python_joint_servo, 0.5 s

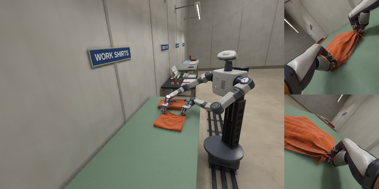R joints 49 41 -57 64 124 -31 -71, 700 -221 31, 34 36 -87, 60 63 49, 2, tips 16 34 125, 23 51 126, 4 51 126, -13 48 122, -27 49 109. L joints 52 -5 -92 82 -13 -104 99, 543 -98 32, 47 15 -87, -83 -27 -50, 0, tips 15 -36 126, 21 -49 125, 7 -50 126, -12 -48 122, -28 -49 109. Torso joints 686. Base. Camera 1280 1080 795, -23 -92 -33, -95 28 -11
right.servo_j([0.848, 0.723, -1.003, 1.114, 2.169, -0.545, -1.243])
right.gripper.move(0.002)
right.move_thumb(0.016, 0.034, 0.125)
right.move_index(0.023, 0.051, 0.126)
right.move_middle(0.004, 0.051, 0.126)
right.move_ring(-0.013, 0.048, 0.122)
right.move_little(-0.027, 0.049, 0.109)
left.servo_j([0.908, -0.080, -1.597, 1.437, -0.227, -1.808, 1.737])
left.gripper.move(0.000)
left.move_thumb(0.015, -0.036, 0.126)
left.move_index(0.021, -0.049, 0.125)
left.move_middle(0.007, -0.050, 0.126)
left.move_ring(-0.012, -0.048, 0.122)
left.move_little(-0.028, -0.049, 0.109)
torso.move(0.686)
base.move(0.000, 0.000, 0.000)

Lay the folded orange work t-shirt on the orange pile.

right.servo_j([0.972, 0.762, -1.142, 1.165, 2.112, -0.525, -1.073])
right.gripper.move(0.000)
right.move_thumb(0.019, 0.071, 0.109)
right.move_index(0.018, 0.031, 0.117)
right.move_middle(0.005, 0.040, 0.121)
left.servo_j([0.944, -0.050, -1.530, 1.519, -0.162, -1.827, 1.667])
left.move_thumb(0.019, -0.073, 0.108)
left.move_index(0.019, -0.030, 0.116)
left.move_middle(0.005, -0.040, 0.121)
left.move_ring(-0.012, -0.048, 0.121)
left.move_little(-0.027, -0.049, 0.109)
